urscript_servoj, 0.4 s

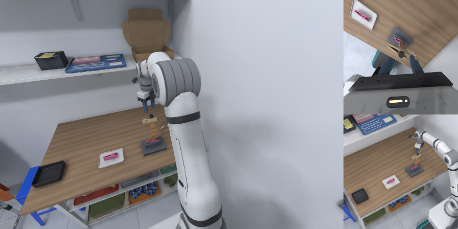R joints 1 26 83 0 71 143, 632 -8 327, 0 0 -100, 59 -81 0, 50. Torso joints 503. Base. Camera 3 117 768, 73 -30 -61, -38 -92 0
servoj([0.0152, 0.4568, 1.4483, 0.0021, 1.2356, 2.4916])
rq_move(140)
set_torso([0.503])
set_base([0.000, 0.000, 0.0000])

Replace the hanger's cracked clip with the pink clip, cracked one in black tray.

servoj([0.0167, 0.4593, 1.4646, 0.0032, 1.2163, 2.4893])
